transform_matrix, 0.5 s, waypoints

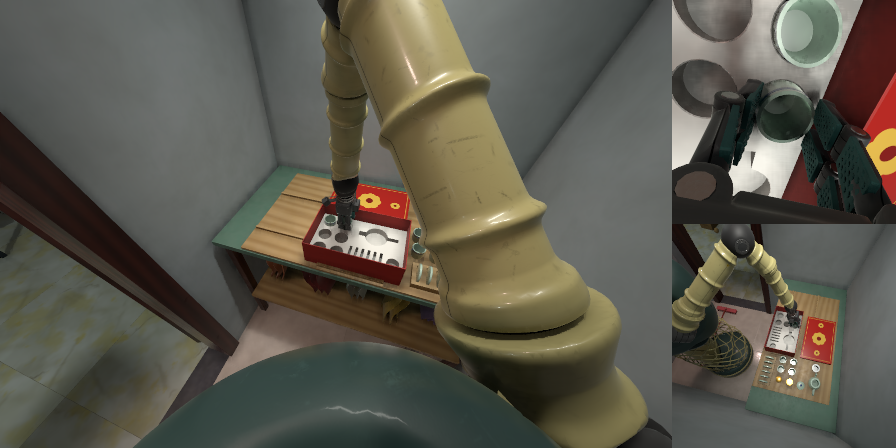R 725 -216 92, 17 -11 -98, 83 -52 20, 48. Base. Head -14 47. Camera 129 -20 732, 67 -17 -73, -25 -97 0
matrix: 0.534 0.828 0.173 0.725 0.846 -0.522 -0.109 -0.216 0.000 0.205 -0.979 0.092; gripper: 0.048
base: 0.000 0.000 0.000
head: -0.249 0.813

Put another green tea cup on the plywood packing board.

matrix: 0.533 0.828 0.173 0.725 0.846 -0.522 -0.110 -0.215 -0.001 0.205 -0.979 0.143; gripper: 0.039
head: -0.246 0.813
